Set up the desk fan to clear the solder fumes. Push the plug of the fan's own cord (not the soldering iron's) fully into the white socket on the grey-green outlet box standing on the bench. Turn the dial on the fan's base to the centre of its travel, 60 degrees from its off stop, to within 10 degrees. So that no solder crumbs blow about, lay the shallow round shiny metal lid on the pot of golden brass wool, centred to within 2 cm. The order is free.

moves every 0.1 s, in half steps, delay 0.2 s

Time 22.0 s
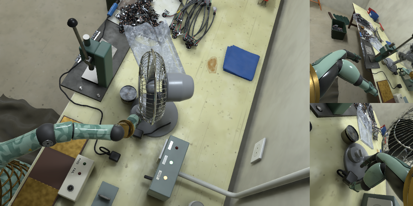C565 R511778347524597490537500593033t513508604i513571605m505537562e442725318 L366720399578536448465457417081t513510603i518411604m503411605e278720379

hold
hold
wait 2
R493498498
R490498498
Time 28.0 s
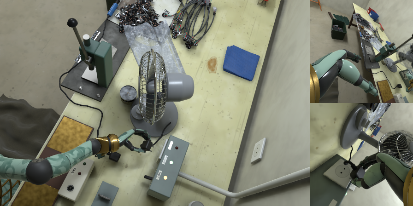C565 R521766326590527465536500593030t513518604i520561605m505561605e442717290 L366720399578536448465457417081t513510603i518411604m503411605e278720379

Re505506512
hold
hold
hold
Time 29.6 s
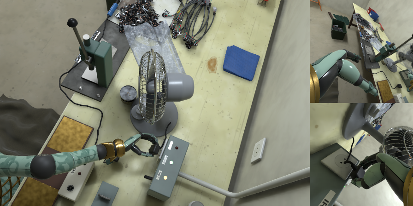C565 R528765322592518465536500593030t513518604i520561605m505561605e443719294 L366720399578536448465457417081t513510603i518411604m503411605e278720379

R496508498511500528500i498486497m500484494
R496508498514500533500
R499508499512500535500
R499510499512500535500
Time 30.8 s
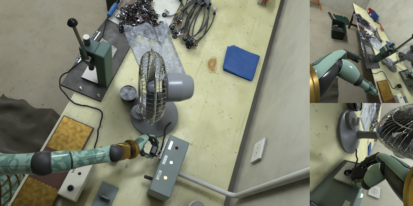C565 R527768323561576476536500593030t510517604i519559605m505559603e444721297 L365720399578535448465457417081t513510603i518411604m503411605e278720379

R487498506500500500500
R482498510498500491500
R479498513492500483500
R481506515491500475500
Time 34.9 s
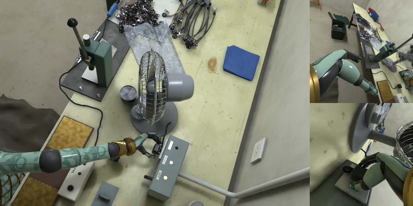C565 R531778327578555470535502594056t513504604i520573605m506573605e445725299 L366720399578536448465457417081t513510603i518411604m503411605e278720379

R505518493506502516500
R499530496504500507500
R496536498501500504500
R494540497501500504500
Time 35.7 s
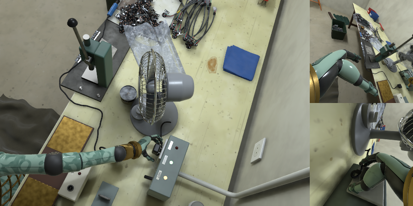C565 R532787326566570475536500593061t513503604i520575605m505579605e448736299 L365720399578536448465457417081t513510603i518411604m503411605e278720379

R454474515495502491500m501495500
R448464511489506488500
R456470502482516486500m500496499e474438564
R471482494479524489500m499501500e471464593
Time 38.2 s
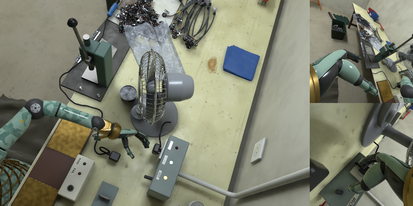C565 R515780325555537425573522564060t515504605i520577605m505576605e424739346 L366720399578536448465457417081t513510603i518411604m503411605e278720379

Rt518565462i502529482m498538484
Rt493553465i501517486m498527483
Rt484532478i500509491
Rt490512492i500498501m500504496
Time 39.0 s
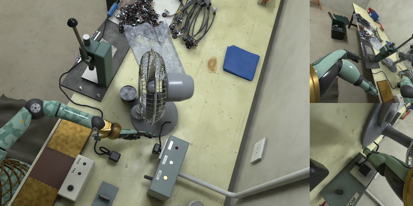C565 R515780325555536425573522564011t550584566i521600596m504615597e424739346 L366720399578536448465457417081t513510603i518411604m503411605e278720379

Rt482482511i499485464
hold
Rt497496501i500500496m500500492
Rt499497500
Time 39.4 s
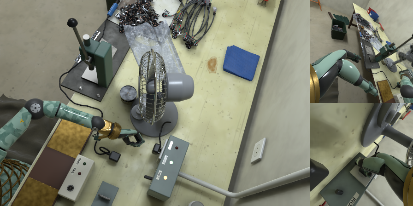C565 R515780325555537425573522564000t531559585i517535556m505533558e424739346 L366720399578536448465457417081t513510603i518411604m503411605e278720379

R506500495i500500499
R522506488
R535510485t499499500
R538508485
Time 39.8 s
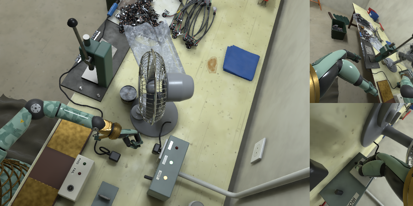C565 R517780325555536425573522564000t529555585i517535554m505533553e426741344 L365720399578536448465457417081t513510603i518411604m503411605e278720379

R532506488
R522502488
R513500491
R506500492
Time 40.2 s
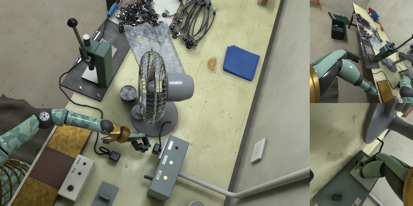C565 R525782322555537425574522564000t529554586i517535553m505533553e432747338 L366720399578536448465457417081t513510603i518411604m503411605e278720379

R506500492m500501501
R509504489
R512506486
R514506485 L504498496
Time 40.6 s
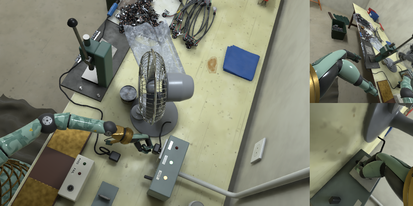C565 R527782322555536425573522565000t529554586i517535553m504533552e434749336 L365720400578535448465457417081t513510603i518411604m503411605e278720379

R517508480m500502503 L507498493
R517508477m500502504
R520506477m500503505 L510500493
R522508477m501503506
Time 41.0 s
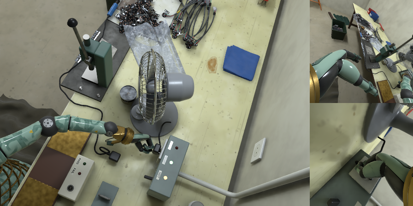C565 R528783322557536426572522565000t529554586i517535553m504532550e436751333 L364720400578535448465457417081t513510603i518411604m503411605e278720379

R522508477m501503507
R521508473
R523508471m500504509
Rm500505509
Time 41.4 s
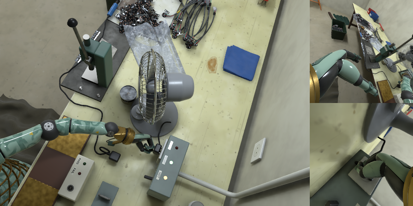C565 R529783322557535426572521566000t529554586i517535553m505532549e438752330 L364720400578535448465457417081t513510603i518411604m503411605e279719379

R520506471
Rm500506510
hold
Rm500507511
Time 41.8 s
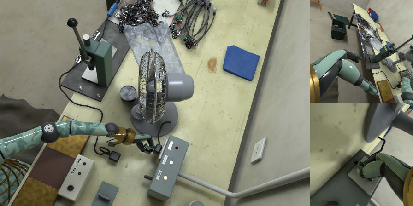C565 R529783322558535427572521567000t529554586i517535553m505531549e439753328 L364720400578535448465457417081t513510603i518411604m503411605e280719379

R518506473
R518504473m500507511
R520504474m500507511
R521504478m500507511
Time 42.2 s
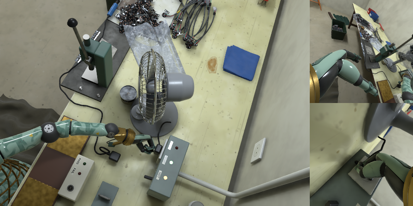C565 R529783322558535427571521567000t529554586i517535553m505532551e439753329 L364720400578535448465457417081t513510603i518411604m503411605e280719379

R513508499500500500500m500508511
hold
R516506497501504504500m500508511
R516506497
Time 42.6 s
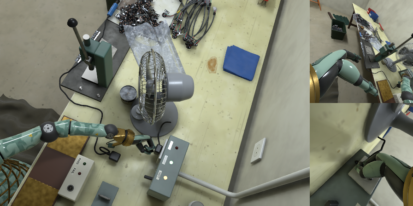C565 R529783322560534428570520568000t529554586i517535553m505533552e438752330 L365720398578536448464457417081t513510603i518411604m503411605e280719380

R516506499
hold
Rm499508511
hold
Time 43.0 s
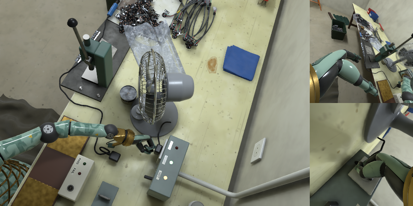C565 R529783322560535428570520568000t529554586i517535553m505533553e438753330 L364720399578535448465457417081t513510603i518411604m503411605e280719379

hold
R513506494
R513506491
hold
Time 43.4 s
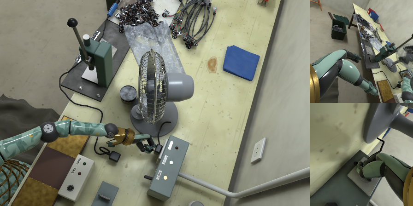C565 R529783323560535428570520568000t529554586i517535553m504534555e438752330 L364720399578535449465457417081t513510603i518411604m503411605e280719379

hold
Rm501507508
R515506492
Rm501506507
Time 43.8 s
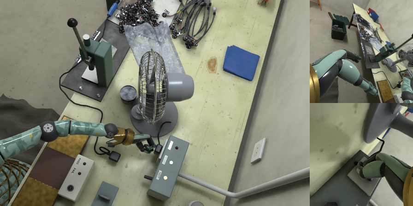C565 R529783323560535428570520568000t529554586i517535553m504535555e437752331 L364720399578535448465457417081t513510603i518411604m503411605e280719379

hold
hold
hold
hold
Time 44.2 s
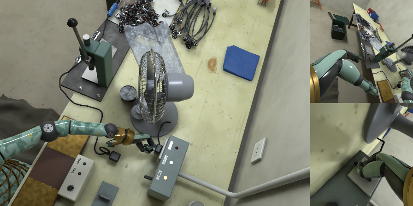C565 R529783323560535428570521568000t529554586i517535553m505535555e437752331 L364720399578535448465457417081t513510603i518411604m503411605e280719379

Rm500505507
hold
Rm500505506
Rm500505506
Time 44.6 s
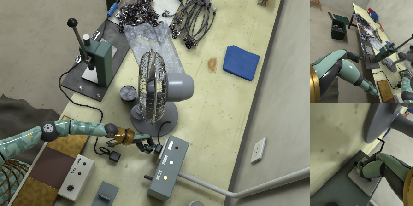C565 R529783323560535428570521568000t529554586i517535553m505534555e437752330 L364720399578535448465457417081t513510603i518411604m503411605e280719379

hold
hold
hold
hold
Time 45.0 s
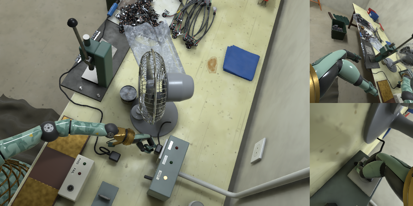C565 R529783323560535428570521568000t529554586i517535553m505534554e437752331 L364720399578535448465457417081t513510603i518411604m503411605e280719379

Rm500504506
hold
hold
hold
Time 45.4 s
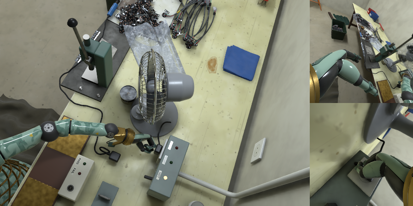C565 R529783323560535428570521568000t529554586i517535553m505534554e437752331 L364720399578535448465457417081t513510603i518411604m503411605e280719379

R499502496
R486498502
R464482508507504507500m500504506
R440460511512504511500m500502503
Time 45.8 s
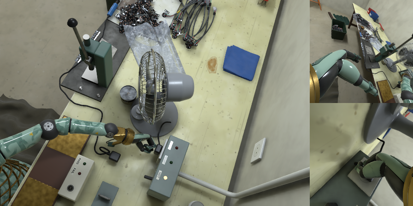C565 R528784323559535428570521568000t529554586i517535553m505536557e435750334 L366720399578536448465457417081t513510603i518411604m503411605e279720379

R423442513518504517500m500497497
R420432507522502521500m500496494
R426430505524502521500m500496494
R436436501524504524500
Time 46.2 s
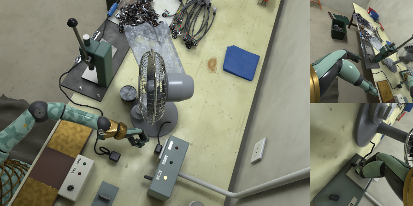C565 R515774327553551432569521570000t529554586i517535553m505536557e427724340 L365720400578535448465457417081t513510603i518411604m503411605e277720379

R449450500520502519500
R465464500515502514500
R480480499508502509500
hold
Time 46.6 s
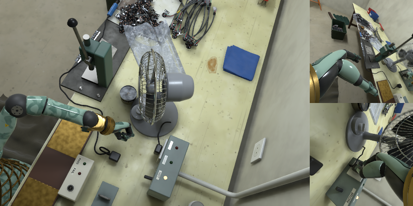C565 R504763328544568441567519572000t529554586i517535553m505534554e419709336 L365720399578536448465457417081t513510603i518411604m503411605e278720379

hold
L497500497
hold
hold
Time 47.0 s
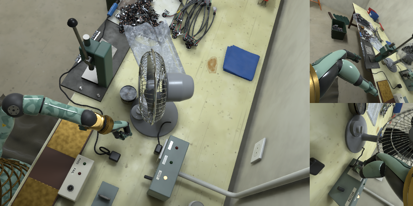C565 R503762328543569442567519572000t529554586i517535553m505534554e419709336 L365720399578536448465457417081t513510603i518411604m503411605e278720379

hold
R497500500
hold
hold
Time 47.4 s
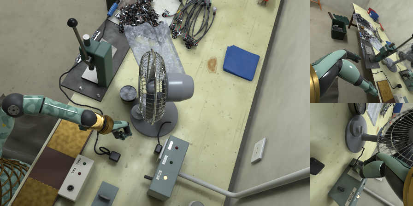C565 R503762328543569442567519572000t529554586i517535553m505534554e419709336 L365720399578536448465457417081t513510603i518411604m503411605e278720379

hold
hold
Rt500496505i499496510m500499503
Rt497478517i500500534m500500519
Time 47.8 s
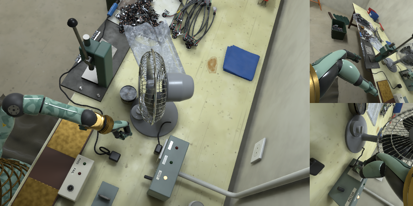C565 R503762328543569442567519572000t529554586i517535553m505534554e419709336 L365720399578536448465457417081t513510603i518411604m503411605e278720379

Rt492456520i501525550m499522544
Rt487446513i502552542m499550547
Rt488455502i500556519m499549531
Rt490473497m500535509
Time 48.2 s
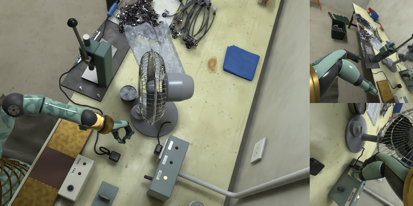C565 R503762328543569442567519572023t523517606i517554604m504550597e419709336 L365720399578536448465457417081t513510603i518411604m503411605e278720379

Rm500518500
hold
hold
hold
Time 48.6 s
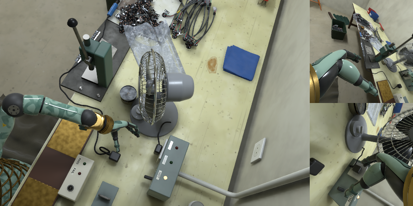C565 R503762328543569442567519572080t514490604i517589604m504588606e419709336 L365720399578536448465457417081t513510603i518411604m503411605e278720379

hold
hold
hold
hold
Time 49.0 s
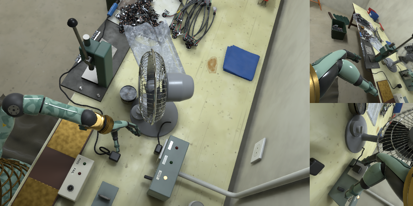C565 R503762328543569442567519572080t513490603i517589604m504589606e419709336 L365720399578536448465457417081t513510603i518411604m503411605e278720379

hold
hold
hold
hold
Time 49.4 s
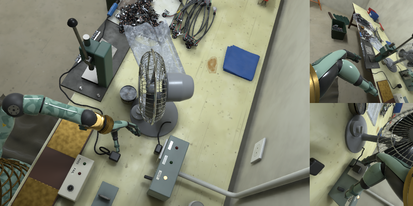C565 R503762328543569442567519572080t513490603i517589604m504589606e419709336 L365720399578536448465457417081t513510603i518411604m503411605e278720379

hold
hold
hold
hold
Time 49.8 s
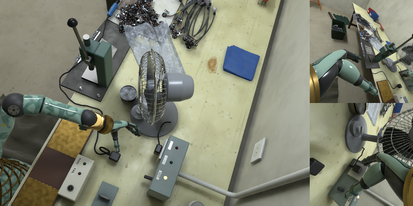C565 R503762328543569442567519572080t513490603i517589604m504589606e419709336 L365720399578536448465457417081t513510603i518411604m503411605e278720379

hold
hold
hold
hold
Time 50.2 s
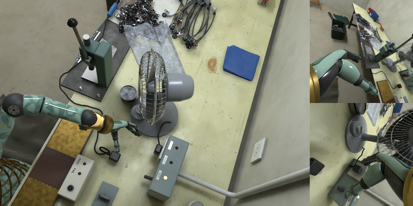C565 R503762328543569442567519572080t513490603i517589604m504589606e419709336 L365720399578536448465457417081t513510603i518411604m503411605e278720379

hold
hold
hold
hold
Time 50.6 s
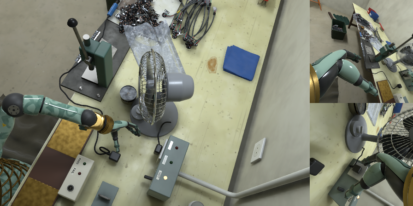C565 R503762328543569442567519572080t513490603i517589604m504589606e419709336 L365720399578536448465457417081t513510603i518411604m503411605e278720379

hold
hold
hold
hold
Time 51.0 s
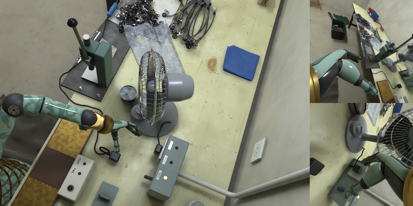C565 R503762328543569442567519572080t513490603i517589604m504589606e419709336 L365720399578536448465457417081t513510603i518411604m503411605e278720379

hold
hold
hold
hold
